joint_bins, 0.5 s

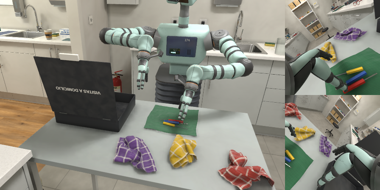R joints 89 61 -70 107 86 -90 102, 561 -149 202, 4 4 -100, 100 -7 3, 81, tips 13 -10 103, 18 89 104, 3 90 105. L joints 72 37 -63 91 64 -80 104, 590 34 83, 2 -27 -96, -100 -9 0, 81, tips 13 11 103, 18 -90 104, 4 -90 106. Torso joints 249. Base. Camera 1502 36 598, -88 -18 -43, -20 98 1

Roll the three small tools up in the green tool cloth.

130 128 126 127 135 123 124 255 128 128 128 128 128 128 128 128 128 128 128 128 128 128 128 128 255 128 128 128 128 128 128 128 128 128 128 128 128 128
